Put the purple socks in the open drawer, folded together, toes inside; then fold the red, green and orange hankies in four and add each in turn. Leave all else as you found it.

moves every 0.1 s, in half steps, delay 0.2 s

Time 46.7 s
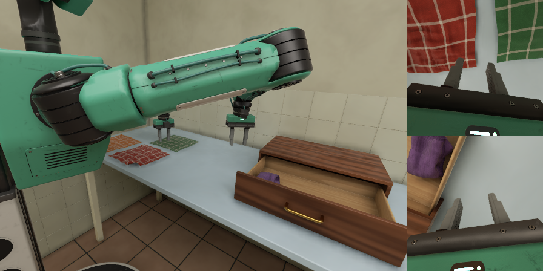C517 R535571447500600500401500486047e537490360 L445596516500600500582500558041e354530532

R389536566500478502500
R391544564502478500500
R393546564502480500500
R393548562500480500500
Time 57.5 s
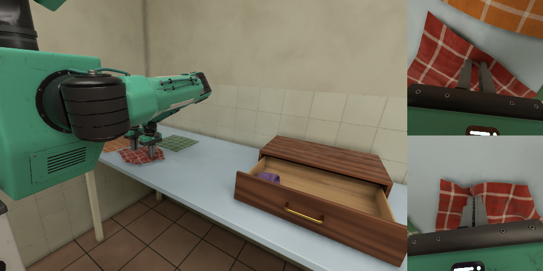C517 R435610492503600503430504429002e493511434 L397615523497600496549505587013e313539500

L496524494
L496524496
L496522496
L498512496
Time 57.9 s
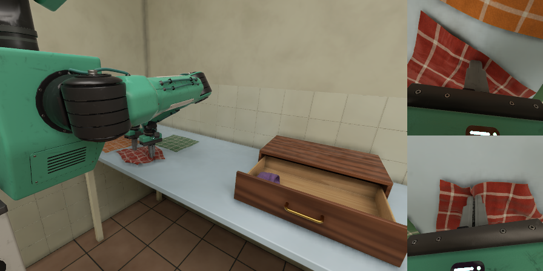C517 R435610492503600503430504429002e493511434 L398615524496600496549505587000e314539500

L498500498
L498486498
L500474498
L502474496
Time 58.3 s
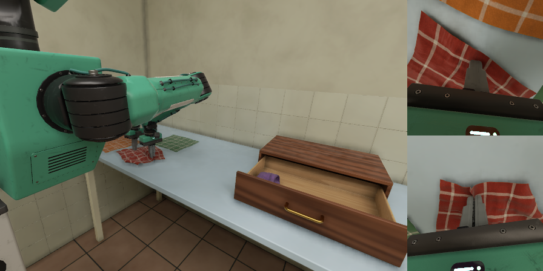C517 R435611492503600503430504429002e494511434 L397615524495600495549507587000e314539500

L500486496
hold
hold
hold
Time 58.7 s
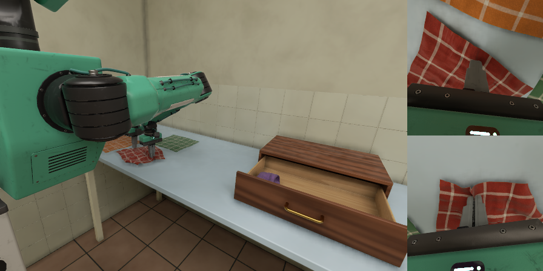C517 R435610492503600503430504429002e494511434 L398611524495600495549507587000e313537501

L494482506502506498500
R502500498 L485464517504516496529e484478499
R506508502498502502500 L475440531506532494500e472468497
R510518506498506504500 L470428537506550492529e466464495
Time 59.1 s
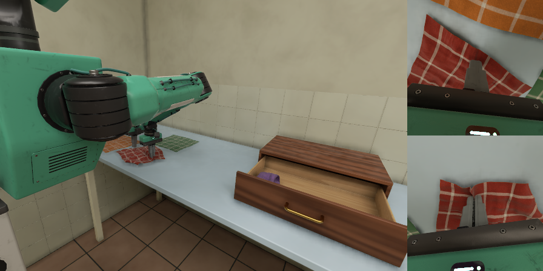C517 R436611492502600503430504429002e494511434 L395607527497600497556505583015e311535500

R512524508496506504500 L481440527504572494500e478470497
R512524508496506504514 L500466512502588496503
R514520509 L512484500502594500500
R516508511500502500526 L514488499502596500500
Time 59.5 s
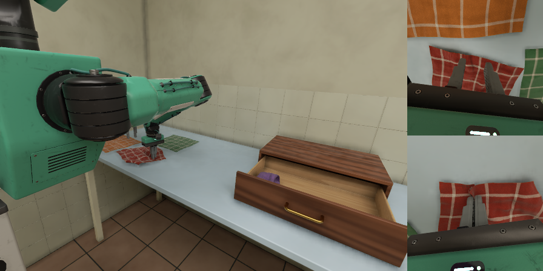C517 R437615494500600500427500432004e494516434 L392597532500600500587500550036e306529500

R514508509 L512488496502596500500
R514508509502500500514 L510488496500596500504e516492507
R516508511 L512490496500596500500e514488507
R516506509 L512492494500596500500e516492507
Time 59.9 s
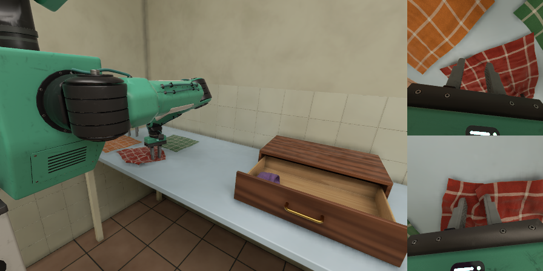C517 R440615497500600500426500432044e494517434 L395594531500600500597500475040e308528501

R510506504 L512496490502596500500e512496504
R504502500 L510498488502596500500
R500490496 L511502486502598500500
R498474496500500500497 L511502486500598500500
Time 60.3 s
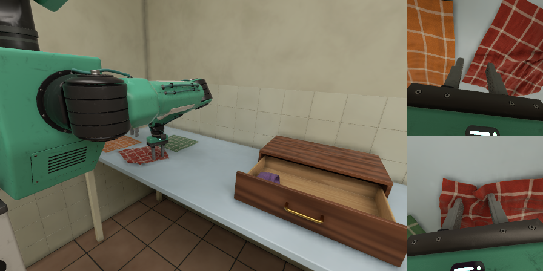C517 R442615498500600500426500432044e495517434 L397594530501600500565500424040e310527501

R490452492 L513502486500596500500
R479436483 L511500484502596500500e514496505
R467430477 L511502484502596500500e512494504
R463436474 L509502486502594500500e514498505
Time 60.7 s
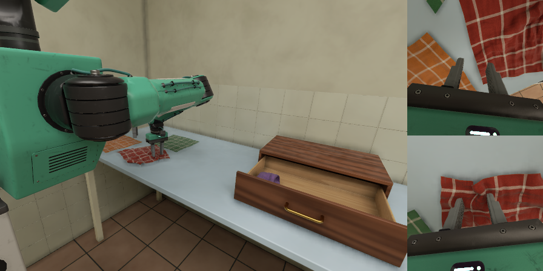C517 R440607497500600500426500432041e495511433 L399595528500600499501499400040e311527502

R469452479 L508502488502590500500e514498505
R479466487 L508502488502584500500
R490484492 L508500490500564500500
L506500492500544500500
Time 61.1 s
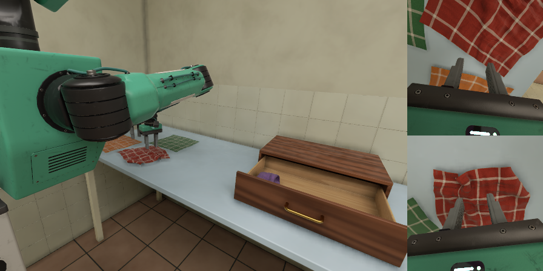C517 R433596493500600500426500432041e495504433 L401596526500600500440500420040e313526502

L504498494500522500500
hold
hold
R500498496
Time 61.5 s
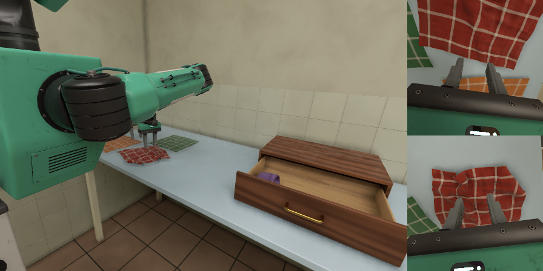C517 R433596493500600500426500432041e494504433 L402596525500600499425500434040e313526502

R502500496500500500504 L500498498
R510512498500502500500
R520528501500506500509
R534548503500512500500
R544562504500516500500
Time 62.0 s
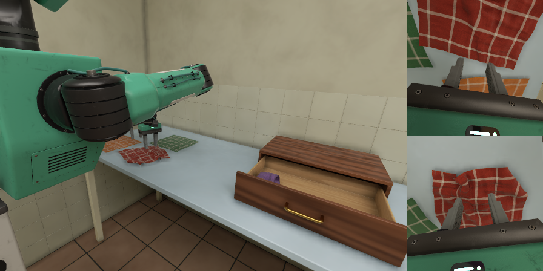C517 R435598493500600500425500434054e495506433 L402596525500600499425500434040e313526502

R536564501500512500500
R522556501500506500500
R506544498
R502534498500502500515
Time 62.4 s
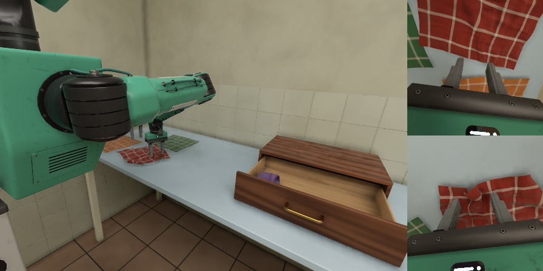C517 R442611494500600499420500440054e497514432 L402596525500600499425500434040e313526502

R506518500
R512510500500500500517
R516510503
R516510503500500502513
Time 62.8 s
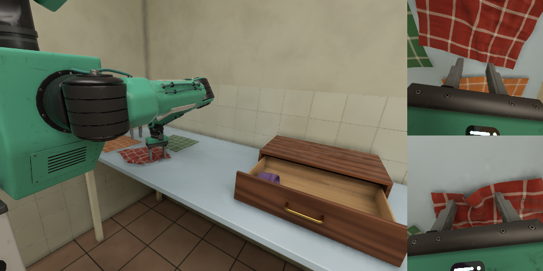C517 R443615495501600500420500441081e497516433 L402596525500600500425500434040e313526502

R516510503
R514510503e500506500
R512508500
R506504498498500502497
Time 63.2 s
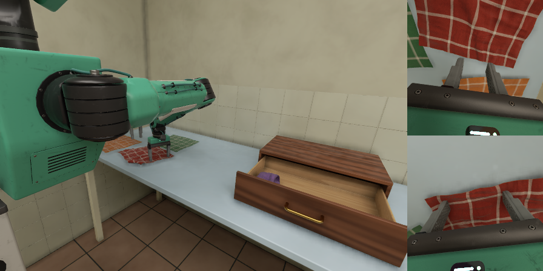C517 R445615496500600500419500441094e497516432 L402596525500600500425500434040e313526502

R502486496
R494464492500500502490
R471438483500500500468
R447428472500500500460
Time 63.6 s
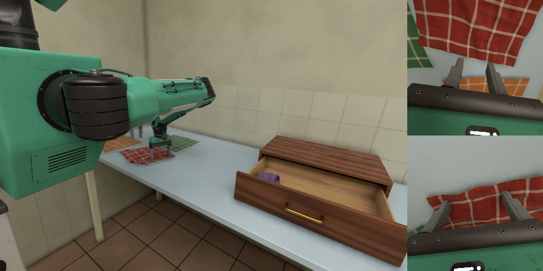C517 R446612496500600500419500441081e498514432 L402596525500600499425500434040e313526502

R443440470
R457460476
R480480487
R494494494
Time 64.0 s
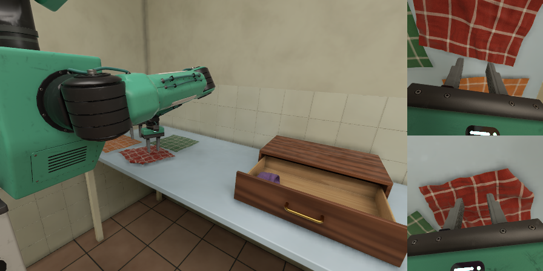C517 R435600491500600500419500441041e496505432 L402596525500600499425500434040e313526502

hold
hold
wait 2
R500498498
hold
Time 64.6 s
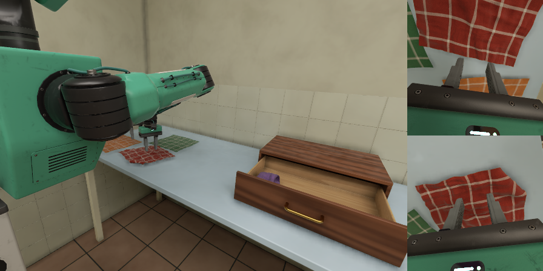C517 R434600491500600500419499441041e496505432 L402596525500600499425500434040e313526502

hold
R502508500 L506514498502498500500
R506522500500502500500 L514532499502494500500
R512538502500506500500 L522556499500490500500
R516548503502508500500 L526568501500488502500
R512550502 L520566499500490500500
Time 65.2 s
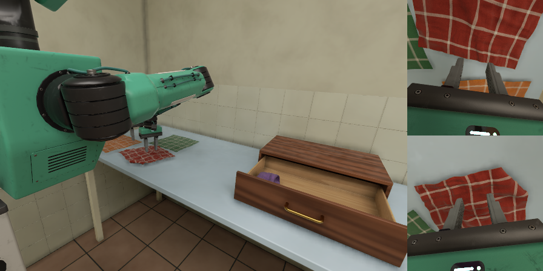C517 R436604491500600499418499442041e495508433 L404603525500600500428500431040e316529503

R508546498 L512552498502494500500
R502536498 L502540498
R500530498500500500491 L500530496500500500491
R502518498 L502516498500500500500
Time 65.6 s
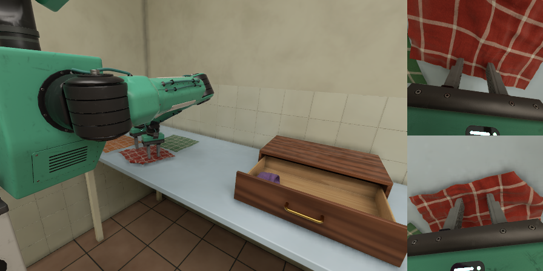C517 R437613492500600500417500444041e495514433 L407614525500600500431500427040e321535503

R502510496500500500490 L502512500500500500490
L504512502500500500490e508500502
R504510500498500500492 L504512502500500500492
R506510500
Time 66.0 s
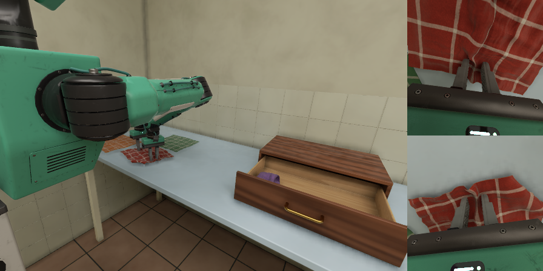C517 R437615492500600501417501444022e495515434 L407615525500600500431500427021e322535503

R506510500500500500493 L502512500500500500493
R506510500500500500493 L502512502500500500493
R506510500 L502512500500500500495
R506510500 L502512500
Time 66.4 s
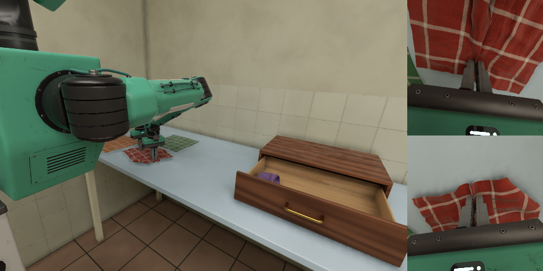C517 R438615492500600500417500444005e495516434 L408615526500600500431500427004e322535503

R506508500 L502510500
R506498498 L500500500
R506486498 L500488500
R502476498500500500495e502482498 L500478498
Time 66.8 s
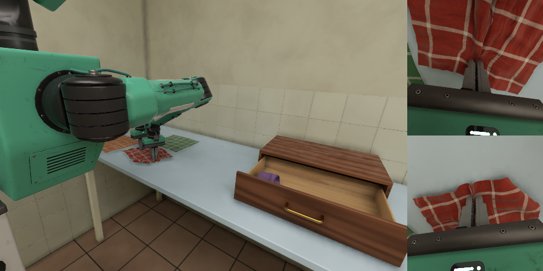C517 R438615493500600500417500444004e495516434 L408615526500600500431500427002e323535503

R500470496e498476500 L500470496
R498478494e500490500 L500476494
hold
hold
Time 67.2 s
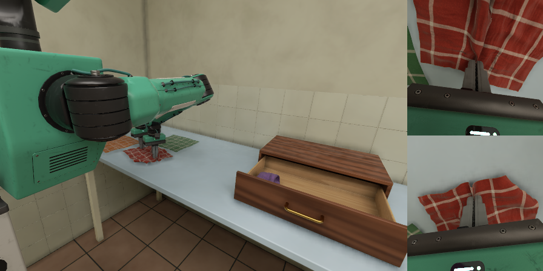C517 R439611493500600500417500444002e495512433 L408612526500600500431500427002e321533504

hold
R500498498
hold
hold
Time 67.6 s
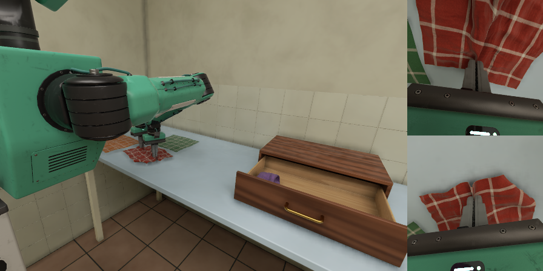C517 R439610493500600500417500444002e495512433 L408611526500600500431500427002e322533503

L500498498
hold
R502496498 L500496498
R504482498502496500500 L502482496
R510464498502490500500 L504462494500498500500
R516438501500484500500 L506434492500496500500
